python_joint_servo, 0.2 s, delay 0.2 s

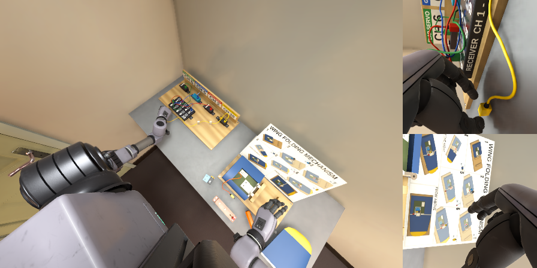R joints -40 17 137 153 31 161, 343 -266 205, 60 -62 -51, 78 60 17, 96, tips 15 -12 123, 26 105 124, 5 106 125, -16 106 122, -40 102 103. L joints -17 26 71 -60 -35 55, 344 587 29, -3 74 -67, -98 -14 -11, 13, tips 15 -26 124, 22 -66 126, 5 -43 74, -11 -40 66, -27 -38 59. Torso joints 716. Base. Head 46 69. Camera 199 40 873, 25 26 -93, 72 -70 0
right.servo_j([-0.702, 0.302, 2.400, 2.663, 0.542, 2.806])
right.gripper.move(0.096)
right.move_thumb(0.015, -0.012, 0.123)
right.move_index(0.026, 0.105, 0.124)
right.move_middle(0.005, 0.106, 0.125)
right.move_ring(-0.016, 0.106, 0.122)
right.move_little(-0.040, 0.102, 0.103)
left.servo_j([-0.303, 0.453, 1.232, -1.040, -0.604, 0.961])
left.gripper.move(0.013)
left.move_thumb(0.015, -0.026, 0.124)
left.move_index(0.022, -0.066, 0.126)
left.move_middle(0.005, -0.043, 0.074)
left.move_ring(-0.011, -0.040, 0.066)
left.move_little(-0.027, -0.038, 0.059)
torso.move(0.716)
base.move(0.000, 0.000, 0.000)
head.move(0.801, 1.198)

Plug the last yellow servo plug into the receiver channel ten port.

left.servo_j([-0.274, 0.454, 1.149, -1.106, -0.568, 1.040])
left.gripper.move(0.014)
left.move_thumb(0.015, -0.027, 0.124)
left.move_ring(-0.012, -0.040, 0.065)
